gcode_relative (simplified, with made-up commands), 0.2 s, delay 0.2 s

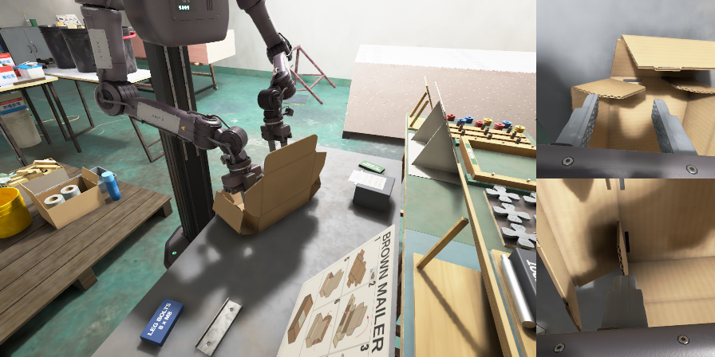R 474 -110 82, 30 -1 -95, 5 100 0, 0. L 365 131 115, 24 2 -97, 97 -5 24, 52. Base. Camera 951 -504 605, -59 58 -56, 70 71 0

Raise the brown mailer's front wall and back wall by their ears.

T1 G91 G1 X0.0 Y0.0 Z0.0 A0.0 B0.0 C0.0 S0.1
T2 G91 G1 X-0.3 Y-0.1 Z-0.3
